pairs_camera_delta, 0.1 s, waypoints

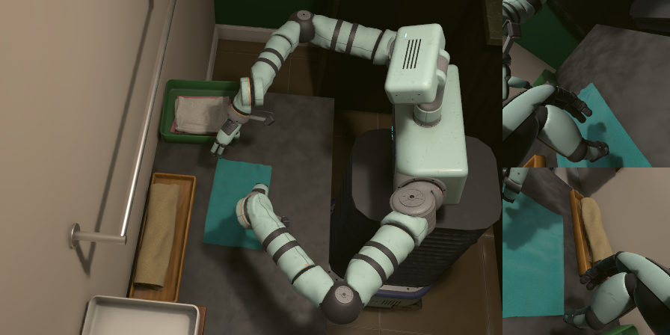R -71 -52 1587, -7 45 89, -70 61 -37, 40, tips 13 13 104, 18 65 106, 3 66 105. L 25 102 1521, -2 47 88, -8 88 -47, 40, tips 13 -13 105, 17 -66 105, 3 -66 105. Base. Camera 1471, 2 -46 -89

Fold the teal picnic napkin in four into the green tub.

R: position x=+1 y=+0 z=-1 rotation rx=+0.0 ry=-0.1 rz=+0.0 grip=+1 thumb thumb_x=+0 thumb_y=+0 thumb_z=+0 index index_x=+0 index_y=+0 index_z=+0 middle middle_x=+0 middle_y=+0 middle_z=+0 | L: position x=+10 y=+2 z=-1 rotation rx=+0.3 ry=-0.2 rz=-0.3 grip=+1 thumb thumb_x=+0 thumb_y=+1 thumb_z=+0 | base forward=+9 left=+0 turn_left=+0.0
